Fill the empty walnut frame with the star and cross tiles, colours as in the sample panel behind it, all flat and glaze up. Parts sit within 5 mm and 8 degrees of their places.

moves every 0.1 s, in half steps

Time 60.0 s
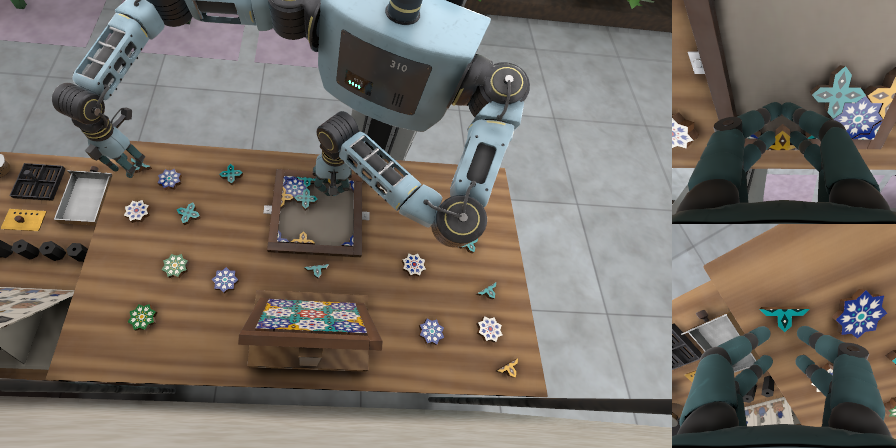C565 R382711385500600500592499461027t519478631i519521631m481521631r481479631e419640450 L514711376500600500400500502000t519504631i519491631m481484631r481514631e573657328

hold
L504500502
hold
Lt500499499
hold
R502506502 L502500500
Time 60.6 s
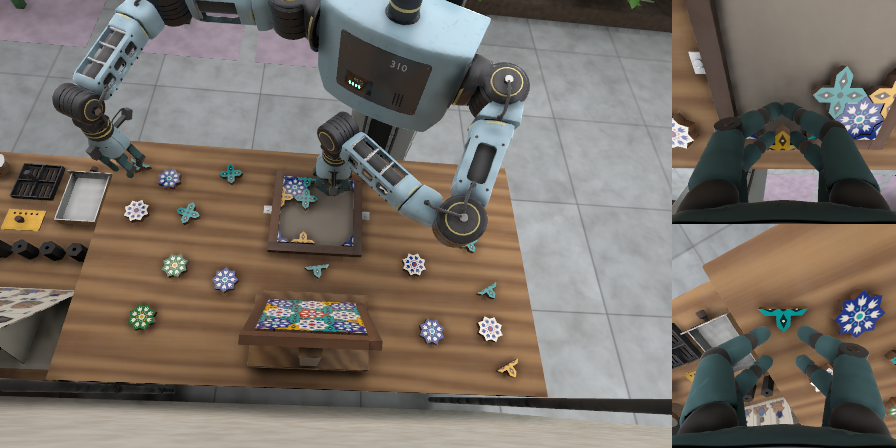C565 R383711385500600500592499461027t519478631i519521631m481521631r481479631e419640450 L514711377500600500400500502000t519505630i519491630m481484631r481514631e573657328

R502522502 L500504500500502500500t500498499
R502534502 L500510502
R502536502 L500514502
R502528502t500504500i500495500m500496500r500504500 L500518502
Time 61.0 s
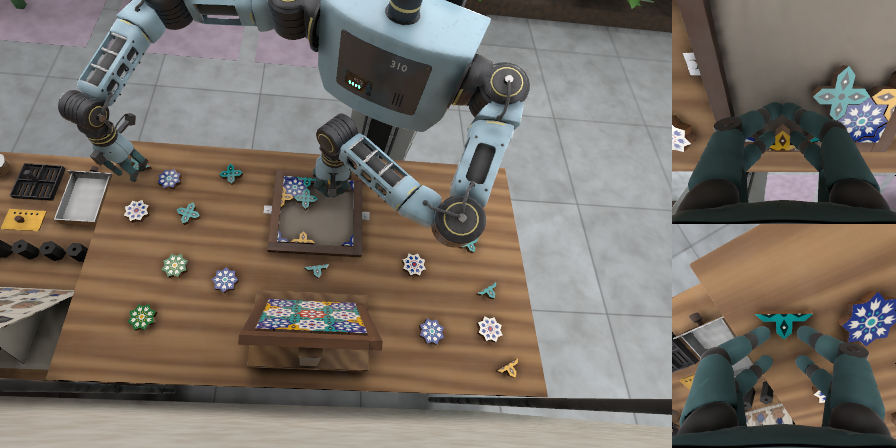C565 R383716385501600500592499461027t519478630i519521631m481521631r481479631e419641449 L514713377500600500400500503000t519505630i519491630m481484631r481514631e573658328

R504516502 L502518500
R504508502i500495500r500504500 L502516502
R502504502t500504500i500495500m500496500r500504500 L504512502
R502502502i500495500m500496500r500504500 L502508502
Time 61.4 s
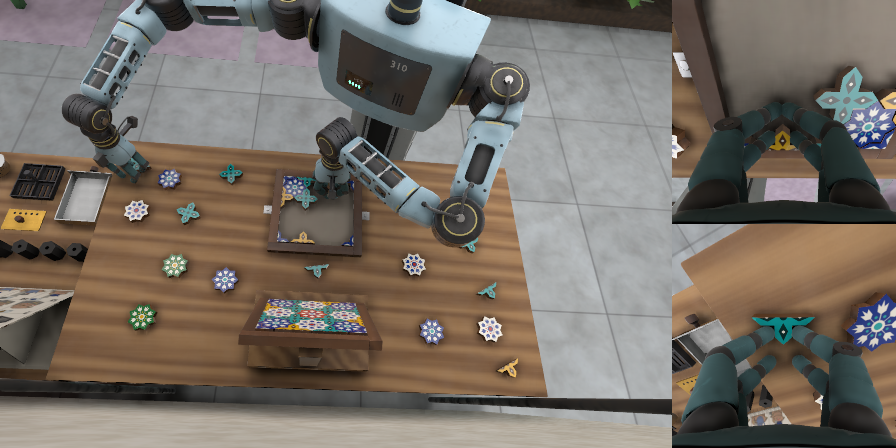C565 R383718385501600500592499461016t519483631i519516631m481517631r481484631e419642449 L514716377500600500400500503000t519505630i519491630m481484631r481514631e573659329

Rt500504500i500495500r500504500
Rt500499501i500501500m500496501r500504501 Lt500499500i500502499m500504499r500496498
Rm500496500r500504500 Lt500507501i500496500m500501499r500500499
Ri500501499m500496500r500505500 L502496500t500515501i500489501m500497500r500505500
